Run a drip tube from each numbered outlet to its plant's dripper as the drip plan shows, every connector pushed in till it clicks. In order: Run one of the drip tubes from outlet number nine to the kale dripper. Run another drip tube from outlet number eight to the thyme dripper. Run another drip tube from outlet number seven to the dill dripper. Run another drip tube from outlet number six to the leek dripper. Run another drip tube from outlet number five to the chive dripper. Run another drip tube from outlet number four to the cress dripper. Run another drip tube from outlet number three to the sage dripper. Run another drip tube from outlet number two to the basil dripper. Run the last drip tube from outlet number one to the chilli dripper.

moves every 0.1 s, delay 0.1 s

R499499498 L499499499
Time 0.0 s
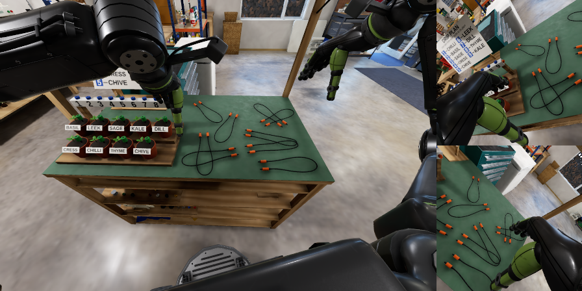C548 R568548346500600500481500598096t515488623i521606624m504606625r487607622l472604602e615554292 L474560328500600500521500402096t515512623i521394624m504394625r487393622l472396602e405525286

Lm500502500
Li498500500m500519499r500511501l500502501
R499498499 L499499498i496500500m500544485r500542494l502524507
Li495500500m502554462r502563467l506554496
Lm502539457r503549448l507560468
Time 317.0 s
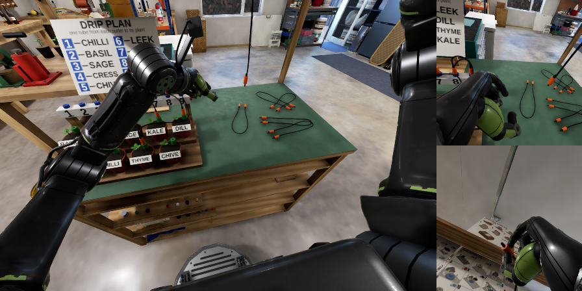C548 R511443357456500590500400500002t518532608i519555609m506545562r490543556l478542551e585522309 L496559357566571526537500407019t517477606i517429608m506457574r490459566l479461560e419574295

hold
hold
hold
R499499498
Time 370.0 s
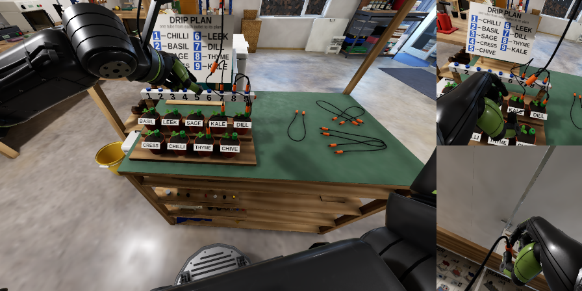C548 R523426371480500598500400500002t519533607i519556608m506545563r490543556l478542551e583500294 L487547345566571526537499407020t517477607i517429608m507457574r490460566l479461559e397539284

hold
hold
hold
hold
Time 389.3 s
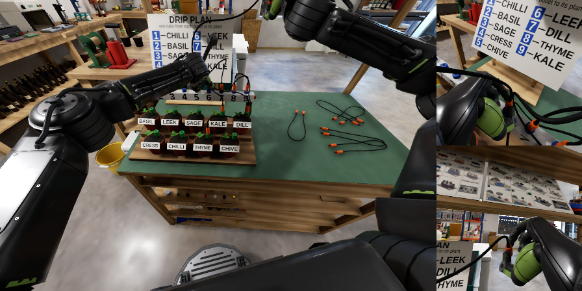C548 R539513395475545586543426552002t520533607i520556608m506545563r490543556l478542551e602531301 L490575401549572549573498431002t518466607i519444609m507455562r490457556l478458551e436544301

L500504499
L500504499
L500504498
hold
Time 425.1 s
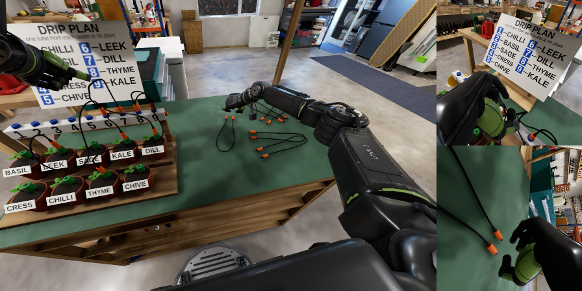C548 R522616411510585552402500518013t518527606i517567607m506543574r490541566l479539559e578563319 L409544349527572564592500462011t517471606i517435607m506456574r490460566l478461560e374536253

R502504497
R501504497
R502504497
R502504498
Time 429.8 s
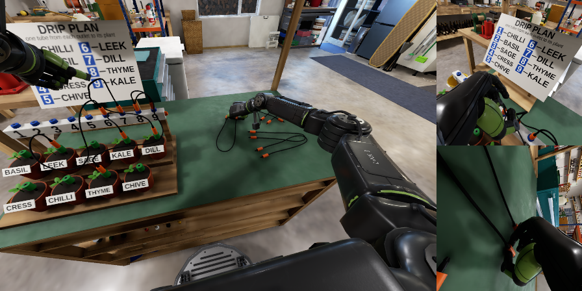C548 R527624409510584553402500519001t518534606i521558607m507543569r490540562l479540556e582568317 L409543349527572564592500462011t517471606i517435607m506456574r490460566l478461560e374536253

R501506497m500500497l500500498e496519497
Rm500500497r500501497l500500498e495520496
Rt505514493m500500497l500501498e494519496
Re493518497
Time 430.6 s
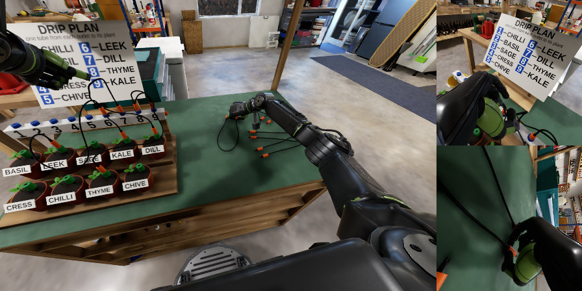C548 R527624409509584553402500518000t517535606i520557607m507544563r490542557l478542551e578583314 L409543349527572564592500462011t517471606i517435607m506456574r490460566l478461560e374536254

R501495499e492510498
R501487499500500501500e498502500
R500475497501500507500t503513494i501488493e506499498 Li500499500
R501469494503500513500t503508496i500492495r500501499l500500499
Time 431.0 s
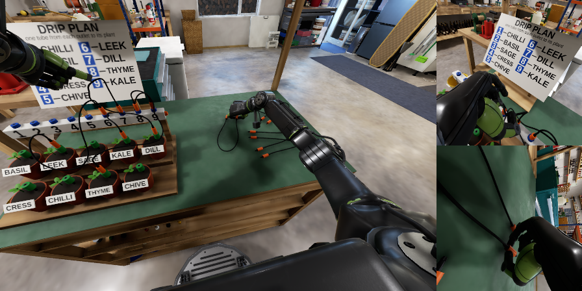C548 R527622408509585552402499518001t517535606i520557608m507545562r490543556l478542551e576586313 L409543349527572564592500462019t517477606i517429608m506456574r490460566l478461560e374536253

R501470491503500517500t503505497i499494496
R501473491503500518500t503507496i499492495
R500473492504500519500t502510495
R500473492503500519500t501511494i502490494
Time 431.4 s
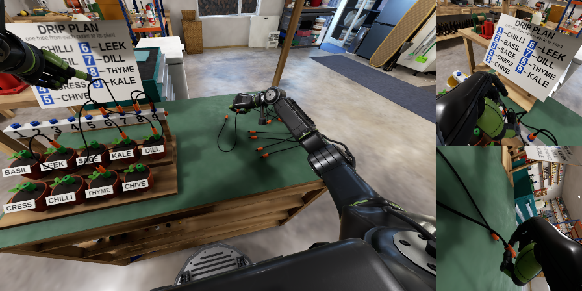C548 R526608405487581557406472518002t519534606i519557607m507545562r490543555l478542550e583590308 L409543349527572564592500462020t517477606i517429608m506456574r490460566l478461560e374536253

R500473492503500519500t501513494i502489494
R500472492503500519500t501512494i502490494
R500471492503500519500i502489493
R500470492504500519500i502490494 L503499499
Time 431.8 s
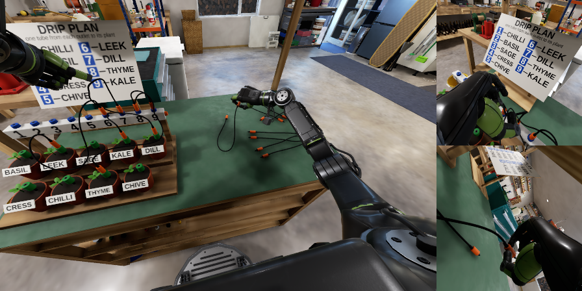C548 R525598403467573560415449516001t519535606i518557607m507545562r490543555l478542550e586594305 L409543349527572564592500462020t517477606i517429608m506456574r490460566l478461560e374536253

R499469491504500519500t501513493i502489493 L515502501500502500500
R499468491503501518500t502514492i503487492 L529505503500503500500
R499465492503501518500t501515492 L535507504500504500500
R498460492504501519500t501511495i502490495 L536507505501504500500
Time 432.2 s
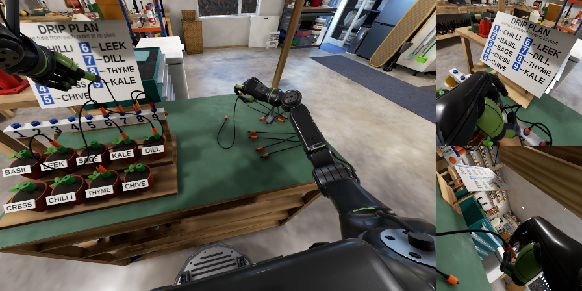C548 R524582399448556565436424513001t519535606i518557607m507545562r490543555l478542550e585600301 L418545350529572563591500459020t517477606i517429608m506456574r490460566l478461560e377535259

R496454492505503517500t500506497i501494497e495504499 L535507505501504500500e512496519
R495449493504504515500e498498503 L535507504500504500500e513495519
R494446495504505511500e501491507 L535506503500504500500e514496519
R493446496503507508500 L535507504500505500500e515498520
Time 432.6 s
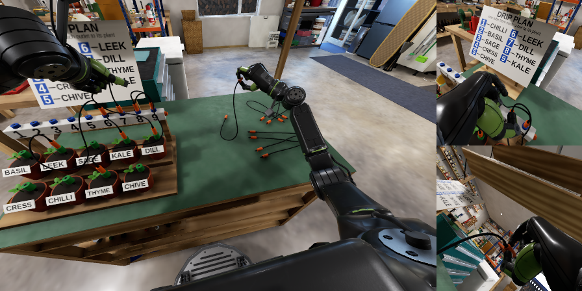C548 R522564397440539570454412510002t519534606i518557608m507545562r490543555l478542550e584601300 L431548352532571562589500454020t517477606i517429608m506456574r490460566l478461560e381534265

R493446496503507506500 L534507504500505500500e515498519
R492445496503507505500 L534507504500504499500
R492445496503508505500e489483516 L535506504501504499500
R492445496503507506500t500507497i501493496 L534506504501504500500
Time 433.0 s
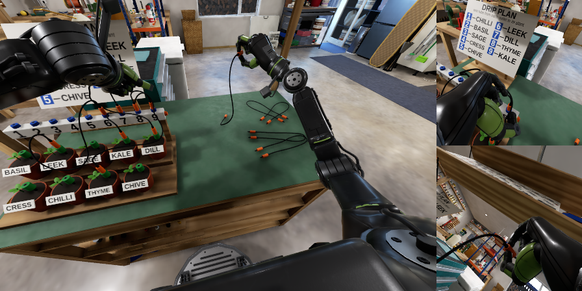C548 R519540396444530577464407510002t518534606i518557608m507545562r490543555l478542550e586591306 L447552355536571560586500448020t517477606i517429608m506456574r490460566l478461560e388533274

R492446496503507506500t500506497i501494496 L534507504500504500500
R492445496503508505500 L534507504500504500500
R492445496503508505500t501507497i501493496r500500501 L534506504500504500500e521499517
R492445497503508505500 L534506504501504500500e522499516
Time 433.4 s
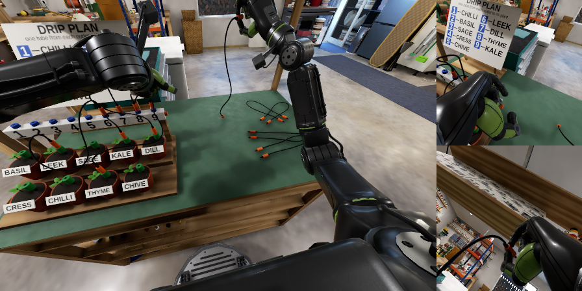C548 R516516395451522584473404509002t518534606i518557607m507545562r490543555l478542550e573586314 L463555357540571558582500443020t517477606i517429608m506456574r490460566l478461560e397533282

R492445497503508506500t501509496i502492495l500500501 L535506503501504500500e523501516
R492446496503508506500t501510495i502490494 L532507503500504499500e523502515
R491446496503507505500t501512494i502489493e470466510 L519504502
R491445496503507505500t502513493i503487492e484458509 L506500500
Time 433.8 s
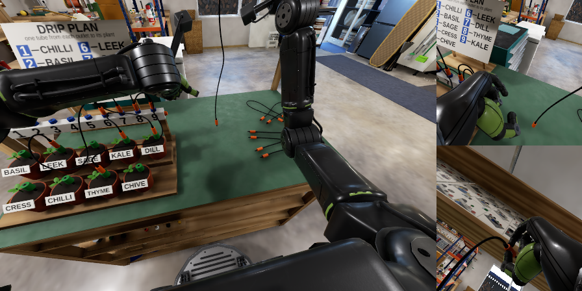C548 R513492395459514590483402508002t518534606i519557607m507545562r490543556l478542551e557575321 L478558359543571556579500438020t517477606i517429608m506456574r490460566l478461560e407533289

R490445496503508505500t502515492i503486491e490457506
R491445495503508505500e492454504
R491445495503508505500e492452500
R492445497504508505500e490449497
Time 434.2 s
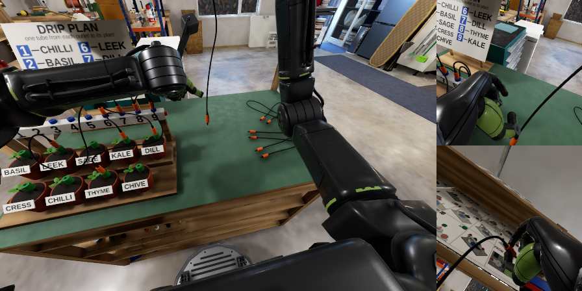C548 R509468394468508595491401505001t518535606i519557607m507545562r490543556l478542551e551555324 L480558359544571555578500438020t517477606i517429608m506456574r490460566l478461560e408533290

R492445497504507505500e482450493
R492450497503507505500e475456489
R494469496
R498489497501502501500
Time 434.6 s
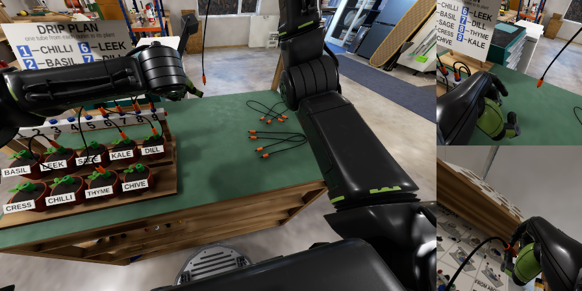C548 R506444394479501598499400501001t518535606i519557607m507545562r490543556l478542551e544534321 L480559359544571555578500438020t517477606i517429608m506456574r490460566l478461560e408533290

Rt501512494i502488492r500500499
Rt501508497i501492495l501500499
Rt501506498i501494496
hold
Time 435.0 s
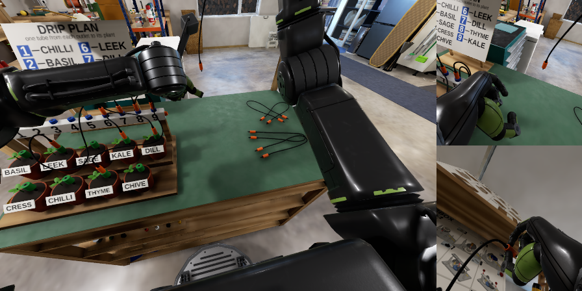C548 R506442394481501598500400500001t517535606i520557607m507545562r490543556l478542551e543532320 L480559359544571555578500438020t517477606i517429608m506456574r490460566l478461560e408533290

R499499497i501493496
R499499496
R499500497
hold
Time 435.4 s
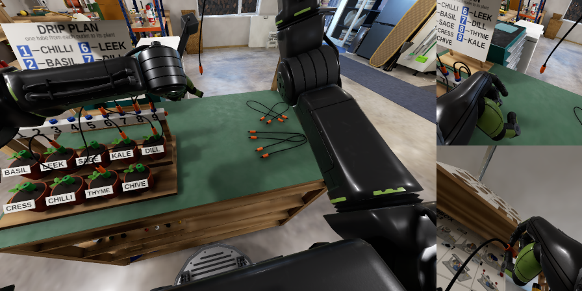C548 R506442393481500598500400500002t518534606i519557607m507545562r490543555l478542550e543532320 L480559359544571555578500438020t517477606i517429608m506456574r490460566l478461560e408533290

R500499499
hold
hold
hold
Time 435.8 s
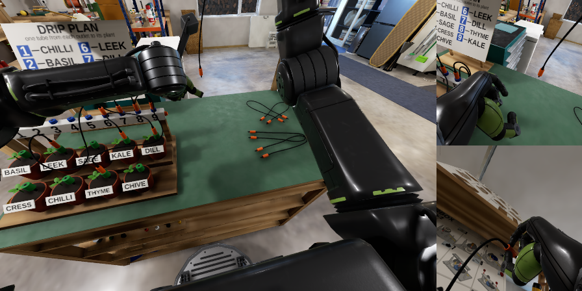C548 R506442393481500598500400500002t518534606i519557607m507545562r490543555l478542550e542532320 L480559359544571555578500438020t517477606i517429608m506456574r490460566l478461560e408533290

hold
hold
hold
hold
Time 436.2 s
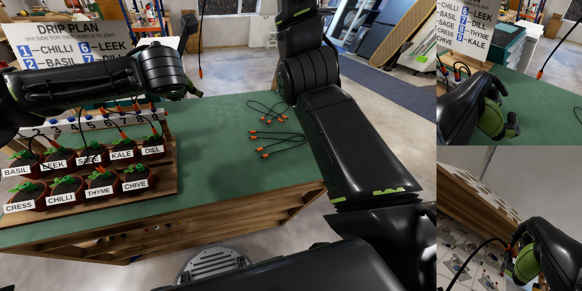C548 R506442393481500598500400500002t518534606i519557607m507545562r490543555l478542550e542532320 L480559359544571555578500438020t517477606i517429608m506456574r490460566l478461560e408533290

hold
hold
hold
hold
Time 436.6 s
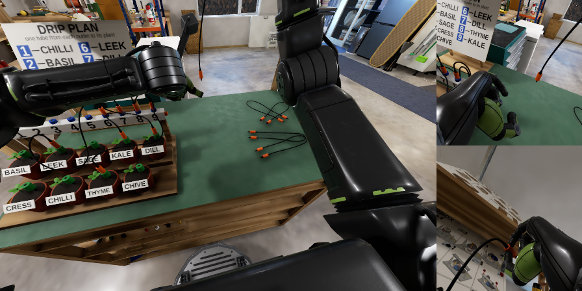C548 R506442393481500598500400500002t518534606i519557607m507545562r490543555l478542550e542532320 L480559359544571555578500438020t517477606i517429608m506456574r490460566l478461560e408533290

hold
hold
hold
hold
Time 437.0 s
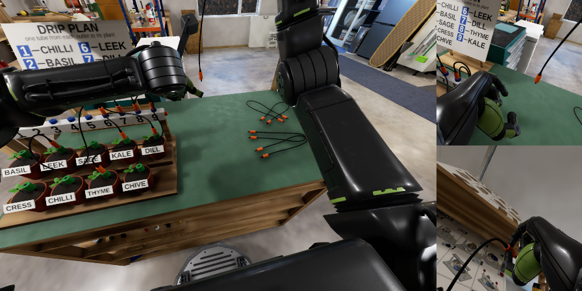C548 R506442393481500598500400500002t518534606i519557607m507545562r490543555l478542550e542532320 L480559359544571555578500438020t517477606i517429608m506456574r490460566l478461560e408533290

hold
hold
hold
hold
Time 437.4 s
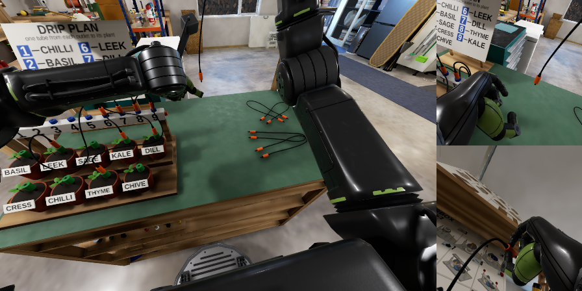C548 R506442393481500598500400500002t518534606i519557607m507545562r490543555l478542550e542532320 L480559359544571555578500438020t517477606i517429608m506456574r490460566l478461560e408533290

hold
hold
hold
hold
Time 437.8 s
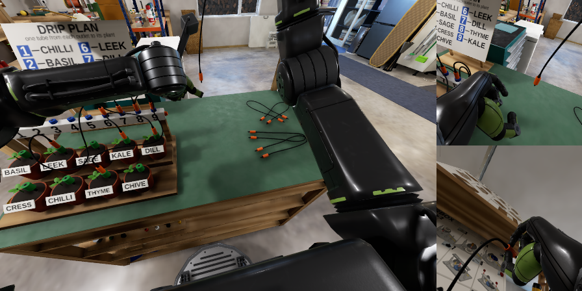C548 R506442393481500598500400500002t518534606i519557607m507545562r490543555l478542550e542532320 L480559359544571555578500438020t517477606i517429608m506456574r490460566l478461560e408533290

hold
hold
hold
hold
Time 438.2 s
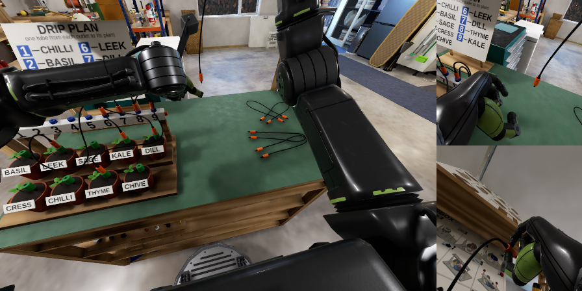C548 R506442393481500598500400500002t518534606i519557607m507545562r490543555l478542550e542532320 L480559359544571555578500438020t517477606i517429608m506456574r490460566l478461560e408533290

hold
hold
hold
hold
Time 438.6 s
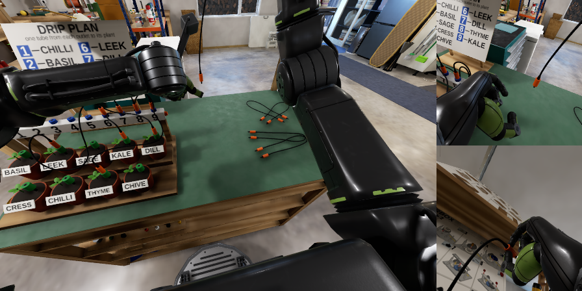C548 R506442393481500598500400500002t518534606i519557607m507545562r490543555l478542550e542532320 L480559359544571555578500438020t517477606i517429608m506456574r490460566l478461560e408533290

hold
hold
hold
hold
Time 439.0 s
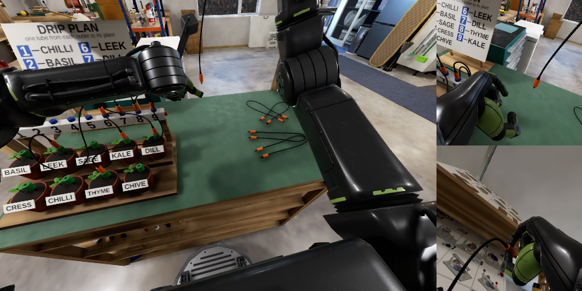C548 R506442393481500598500400500002t518534606i519557607m507545562r490543555l478542550e542532320 L480559359544571555578500438020t517477606i517429608m506456574r490460566l478461560e408533290

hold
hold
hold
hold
L501500517501501500500
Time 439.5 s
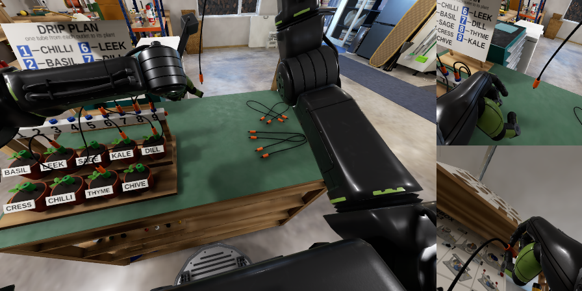C548 R506442393481500598500400500002t518534606i519557607m507545562r490543555l478542550e542532320 L480559359544571555578500438020t517477606i517429608m506456574r490460566l478461560e408533290

L502502535502501499500
L502504542503500499500
L501503539503500499500e515507509
L501501523
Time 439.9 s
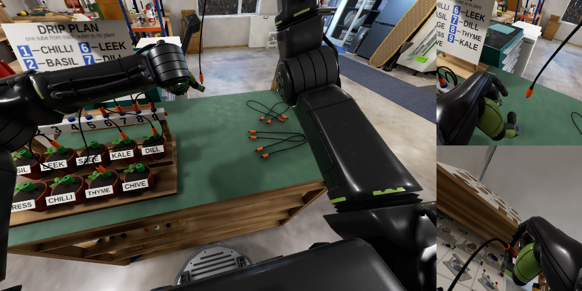C548 R506442394481500598500400500002t518534606i519557607m507545562r490543555l478542550e542532320 L480560372545569557578500437020t517477606i517429608m506456574r490460566l478461560e412536293

hold
hold
hold
L499499500
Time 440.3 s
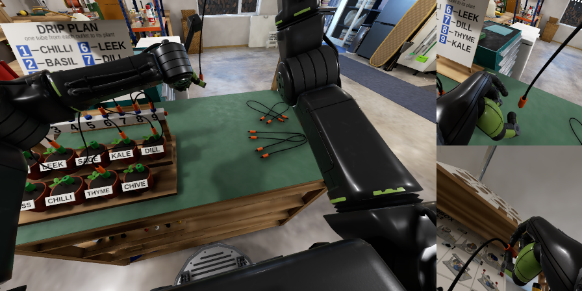C548 R506442393481500598500400500002t518534606i519557607m507545562r490543555l478542550e542532320 L481560378546568557578501437020t517477606i517429608m506456574r490460566l478461560e414536294

hold
L501499500
L507498505501500499500
L513497511502500499500
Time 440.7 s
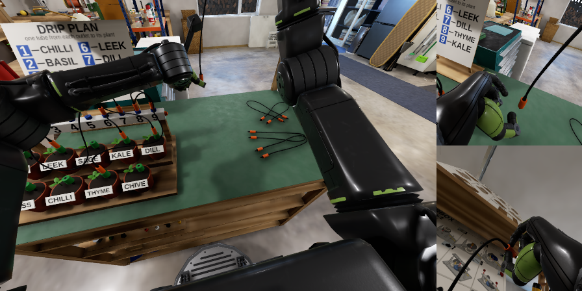C548 R506442393481500598500400500002t518534606i519557607m507545562r490543555l478542550e542532320 L481560378546568557578501437020t517477606i517429608m506456574r490460566l478461560e414536294

L513498511502500499500
L508498508
L503498504
hold
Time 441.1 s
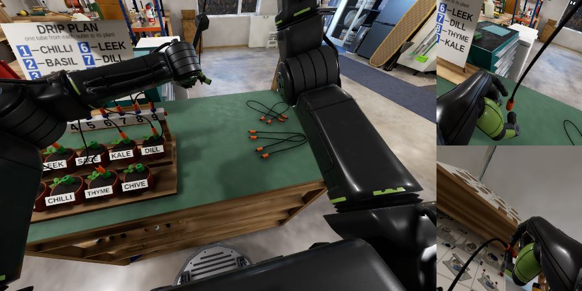C548 R506442393481500598500400500002t518534606i519557607m507545562r490543555l478542550e542532320 L485559383546566559578501437020t517477606i517429608m506456574r490460566l478461560e420537296

hold
hold
L500498496t501495500i501505500
L501497495
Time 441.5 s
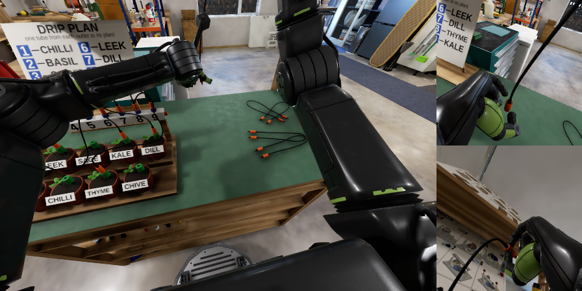C548 R506442393481500598500400500002t518534606i519557607m507545562r490543555l478542550e542532320 L486559383546566559578501437020t517477606i517429608m506456574r490460566l478461560e420537296

Li500505500
Lt500498500i500505500
Li500505500
Lt500498500i501505500
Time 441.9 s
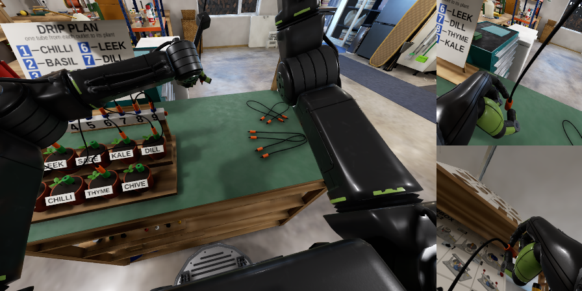C548 R506442393481500598500400500002t518534606i519557607m507545562r490543555l478542550e542532320 L486559382546566559578501437011t517472607i518435608m506456574r490460566l478461560e420537296

Lt500497500i500505500
Lt500496500i500505500
Lt500496500i500505500
Lt500496500i500505500
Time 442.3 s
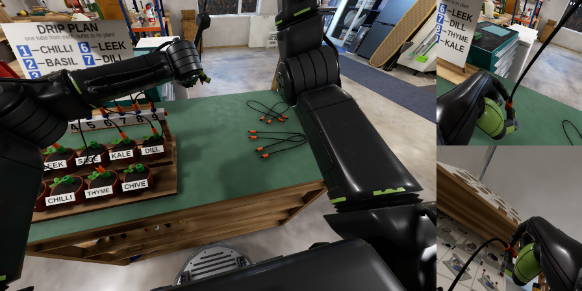C548 R506442393481500598500400500002t518534606i519557607m507545562r490543555l478542550e542532320 L486559382546566559578501437004t517468607i518442608m507456574r490460566l478461560e420537296

Lt500500499i500501499
Lt501497497i501504497m500500498r500500498l500500498
Lt501494496i501506495m500500497r500500497l501500497
Lt501493497i501507496m500500497
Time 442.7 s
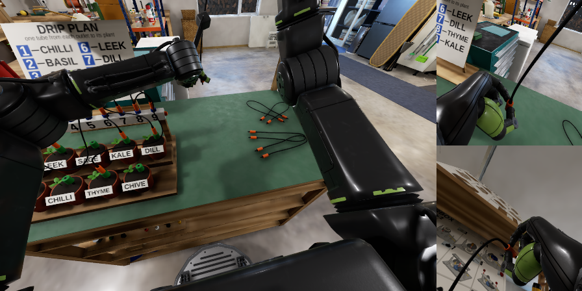C548 R506442393481500598500400500002t518534606i519557607m507545562r490543555l478542550e542532320 L486559382546566559578501437003t517468606i519443608m507456574r490460566l478461559e420537296

Lt500493497i501509496m500500497r500500497l501499497
Li502509496m500500497r500500497
Lm500500497r500500497l500500498
Lm500500497r500500497l500500498
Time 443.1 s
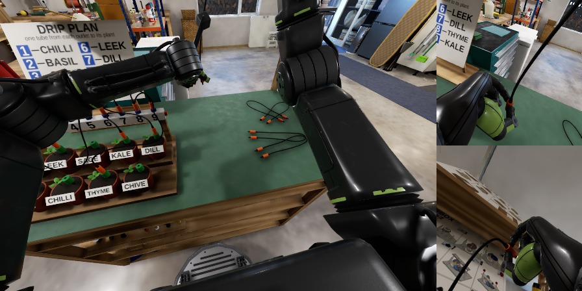C548 R506442393481500598500400500002t518534606i519557607m507545562r490543555l478542550e542532320 L486559382546566559578501437002t518467607i518443608m507456570r490460561l479460555e420537296

hold
Lm500500497r500499497l500499498
hold
Lt500496498i500505497m500500499r500500499l500500499
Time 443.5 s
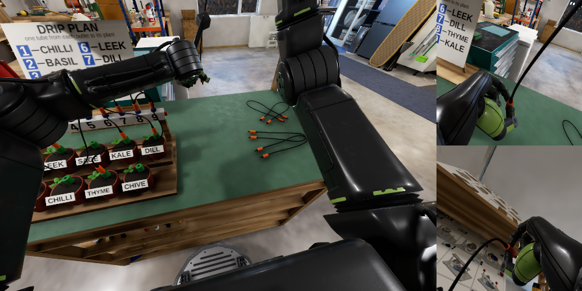C548 R506442393481500598500400500002t518534606i519557607m507545562r490543555l478542550e542532320 L486559382546566559578501437002t518467607i519443608m507456566r491460558l479460553e420537296

Lt500499500i500501500m500500502r500501501l500501501
Lt500502500i500498500
Lt500504500i500496500r500500501
Lt500508500i500491499m500500502r500500502l500500502
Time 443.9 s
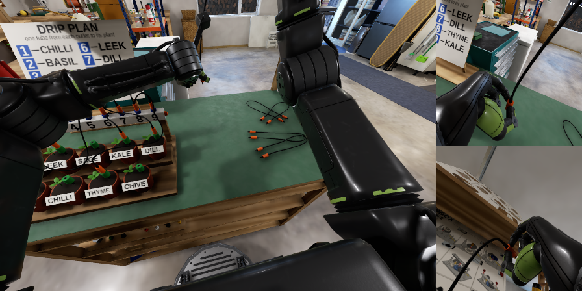C548 R506442393481500598500400500002t518534606i519557607m507545562r490543555l478542550e542532320 L486559382546566559578501437003t518467607i519442609m507456567r491460558l478460553e420537296

Lt500506500i499492499m500500504r500500503l500500503
Lt500501500i499496500m500500505r500501503l500500503
Li499500500m500500505l500500503
Lt500498500r500500502
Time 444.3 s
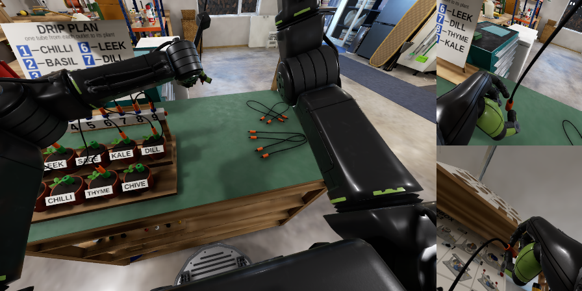C548 R506442393481500598500400500002t518534606i519557607m507545562r490543555l478542550e542532320 L486559382546566559578501437014t518474607i518434608m507456571r491460561l478460556e420537296

Lr500500502l500500502
hold
Lr499499503l501501502
Ll501501501
hold
